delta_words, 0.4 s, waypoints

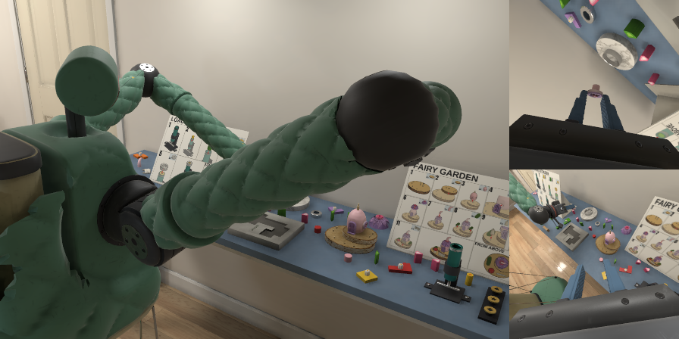R 347 406 1111, -21 69 69, 96 0 29, 35. L 99 615 1558, 48 40 78, -86 40 32, 26. Base. Camera 795, 1 36 93, 100 -2 0

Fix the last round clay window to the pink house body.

R right 1 down 1 near 1 tipaway 0 L right 1 near 1 tipaway 0 close 2 B512440419
